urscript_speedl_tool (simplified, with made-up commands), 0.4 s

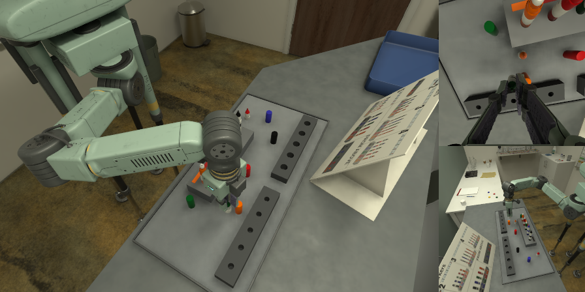R -13 605 306, 0 100 -1, 69 0 73, 14. Base. Camera 707, -4 78 62, 100 5 0

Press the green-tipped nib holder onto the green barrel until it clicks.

speedl(in_tool([0.144, 0.132, -0.106, 0.00, 0.00, 0.00]), a=5)
rq_move(241)
set_base([0.000, 0.000, 0.000])
